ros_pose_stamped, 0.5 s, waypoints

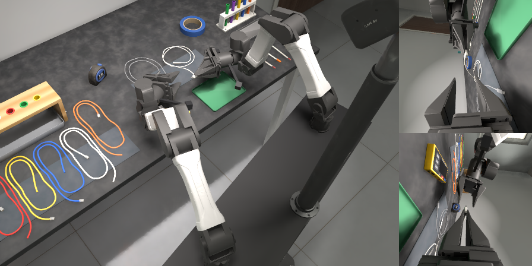R 504 -182 112, 56 83 -7, 4 6 100, 6. L 546 -122 112, 31 -94 -15, -24 7 -97, 44. Camera -68 637 1126, 33 -49 -81, -79 -61 6
right_pose: {position: {x: 0.5038, y: -0.1820, z: 0.1119}, orientation: {x: 0.215, y: 0.698, z: 0.653, w: 0.201}}
right_gripper: {position: 0.0055}
left_pose: {position: {x: 0.5458, y: -0.1217, z: 0.1125}, orientation: {x: -0.196, y: 0.732, z: -0.652, w: 0.039}}
left_gripper: {position: 0.0438}

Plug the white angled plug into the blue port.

right_pose: {position: {x: 0.5008, y: -0.1883, z: 0.1166}, orientation: {x: 0.213, y: 0.698, z: 0.653, w: 0.203}}
right_gripper: {position: 0.0000}
left_pose: {position: {x: 0.5602, y: -0.1206, z: 0.1155}, orientation: {x: -0.358, y: 0.801, z: -0.471, w: 0.086}}
left_gripper: {position: 0.0599}
